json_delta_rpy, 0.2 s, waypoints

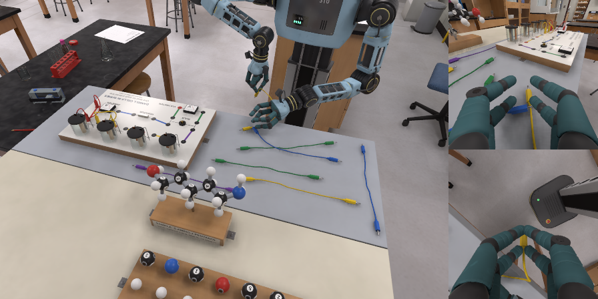R 294 -134 928, -3 -6 -100, -88 47 0, 0, tips 19 -4 131, 19 7 131, -19 9 131, -19 -8 131. L 474 -50 905, 69 -65 -32, -69 -72 0, 19, tips 19 18 131, 19 -18 131, -19 -19 131, -19 18 132. Base. Camera 1286 243 1585, -63 -33 -70, -48 88 2

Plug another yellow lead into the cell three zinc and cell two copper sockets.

{"right": {"position": {"x": 0.3, "y": -0.2, "z": 0.1}, "thumb": {"thumb_x": 0.0, "thumb_y": 12.4, "thumb_z": -6.0}, "index": {"index_x": 0.0, "index_y": -19.6, "index_z": -10.2}, "middle": {"middle_x": 0.0, "middle_y": -20.1, "middle_z": -10.2}, "ring": {"ring_x": 0.0, "ring_y": 20.5, "ring_z": -10.7}}, "left": {"position": {"x": 12.8, "y": -25.0, "z": -7.0}, "rotation": {"roll": 2.6, "pitch": 2.9, "yaw": -5.5}, "grip": 0.11, "thumb": {"thumb_x": 0.0, "thumb_y": -4.0, "thumb_z": -0.5}, "index": {"index_x": 0.0, "index_y": 5.1, "index_z": -1.0}, "middle": {"middle_x": 0.0, "middle_y": 5.5, "middle_z": -1.0}, "ring": {"ring_x": 0.0, "ring_y": -5.6, "ring_z": -1.0}}}
